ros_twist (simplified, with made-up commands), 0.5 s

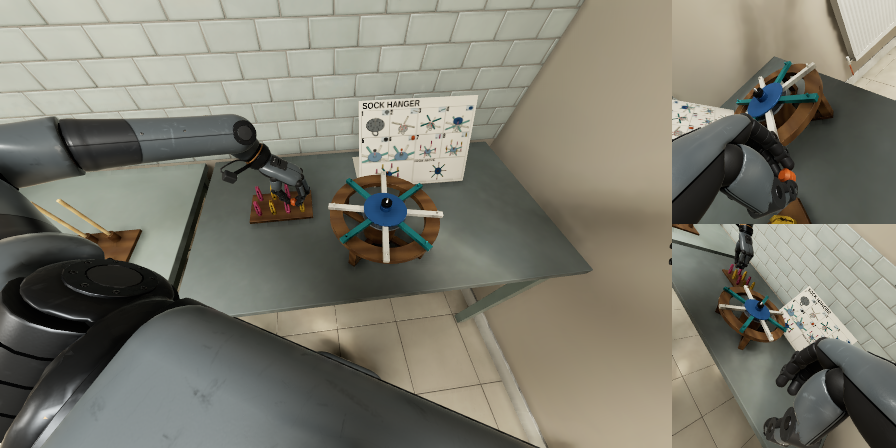R 420 -419 1151, 1 0 -100, 62 79 0, 38, tips 17 20 124, 26 74 124, 6 74 124, -13 40 67. L 477 290 964, 0 0 -100, -35 94 0, 10, tips 17 -35 122, 25 -63 124, 6 -62 124, -14 -42 56. Base. Camera 118 25 1445, 55 20 -81, 35 -94 0

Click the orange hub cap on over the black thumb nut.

right_twist: {linear: {x: 0.000, y: 0.000, z: 0.000}, angular: {x: 0.00, y: 0.00, z: 0.00}}
right_gripper: {position: 0.038}
right_thumb: {thumb_x: 0.000, thumb_y: 0.000, thumb_z: 0.000}
right_index: {index_x: 0.000, index_y: 0.000, index_z: 0.000}
right_middle: {middle_x: 0.000, middle_y: 0.000, middle_z: 0.000}
right_ring: {ring_x: 0.000, ring_y: 0.000, ring_z: 0.000}
left_twist: {linear: {x: 0.086, y: -0.231, z: 0.100}, angular: {x: 0.00, y: 0.00, z: 0.33}}
left_gripper: {position: 0.000}
left_thumb: {thumb_x: 0.000, thumb_y: 0.000, thumb_z: 0.000}
left_index: {index_x: 0.000, index_y: 0.000, index_z: 0.000}
left_middle: {middle_x: 0.000, middle_y: 0.000, middle_z: 0.000}
left_ring: {ring_x: 0.000, ring_y: 0.000, ring_z: 0.000}
cmd_vel: {linear: {x: 0.000, y: 0.000}, angular: {z: 0.000}}
